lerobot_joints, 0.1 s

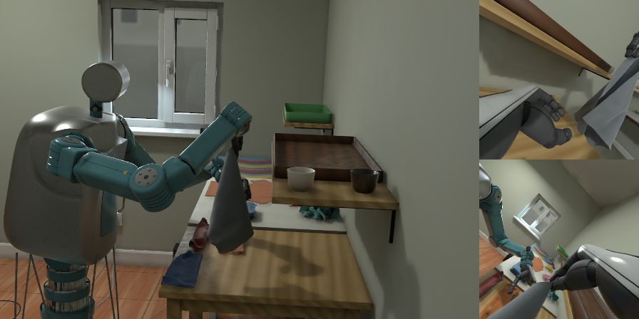R joints 90 33 -44 84 118 -73 -37, 538 -72 392, 3 53 -85, 4 85 53, 0, tips 13 42 126, 20 50 125, 4 48 126. L joints 37 33 -23 109 78 -51 43, 527 69 197, -15 -91 -38, -99 17 -3, 25, tips 15 -27 124, 21 -67 125, 4 -68 125. Torso joints 225. Base. Camera 614 -1772 710, -4 98 -21, 100 4 4
{"right_j1.pos": 89.8, "right_j2.pos": 33.5, "right_j3.pos": -43.6, "right_j4.pos": 84.0, "right_j5.pos": 117.7, "right_j6.pos": -73.1, "right_j7.pos": -37.0, "right_grip.pos": 0, "right_thumb_x.pos": 12.9, "right_thumb_y.pos": 42.4, "right_thumb_z.pos": 125.5, "right_index_x.pos": 20.0, "right_index_y.pos": 49.8, "right_index_z.pos": 125.4, "right_middle_x.pos": 4.3, "right_middle_y.pos": 47.7, "right_middle_z.pos": 126.2, "left_j1.pos": 36.9, "left_j2.pos": 32.8, "left_j3.pos": -22.9, "left_j4.pos": 109.5, "left_j5.pos": 78.0, "left_j6.pos": -50.5, "left_j7.pos": 42.8, "left_grip.pos": 26, "left_thumb_x.pos": 15.1, "left_thumb_y.pos": -27.4, "left_thumb_z.pos": 123.7, "left_index_x.pos": 20.9, "left_index_y.pos": -67.5, "left_index_z.pos": 124.9, "left_middle_x.pos": 3.9, "left_middle_y.pos": -67.8, "left_middle_z.pos": 125.0, "t1.pos": 224.9, "forward.pos": 0.0, "left.pos": 0.0, "turn_left.pos": 0.0}

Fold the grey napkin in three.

{"right_j1.pos": 89.8, "right_j2.pos": 33.4, "right_j3.pos": -43.6, "right_j4.pos": 83.9, "right_j5.pos": 117.7, "right_j6.pos": -73.2, "right_j7.pos": -37.1, "right_grip.pos": 0, "right_thumb_x.pos": 17.1, "right_thumb_y.pos": 67.4, "right_thumb_z.pos": 115.9, "right_index_x.pos": 19.4, "right_index_y.pos": 34.5, "right_index_z.pos": 119.0, "right_middle_x.pos": 4.8, "right_middle_y.pos": 40.5, "right_middle_z.pos": 122.0, "left_j1.pos": 41.0, "left_j2.pos": 31.0, "left_j3.pos": -24.4, "left_j4.pos": 105.7, "left_j5.pos": 81.5, "left_j6.pos": -53.3, "left_j7.pos": 40.0, "left_grip.pos": 29, "left_thumb_x.pos": 14.6, "left_thumb_y.pos": -25.0, "left_thumb_z.pos": 123.9, "left_index_x.pos": 20.9, "left_index_y.pos": -69.1, "left_index_z.pos": 125.1, "left_middle_x.pos": 3.9, "left_middle_y.pos": -68.0, "left_middle_z.pos": 125.1, "t1.pos": 224.9, "forward.pos": 0.0, "left.pos": 0.0, "turn_left.pos": 0.0}
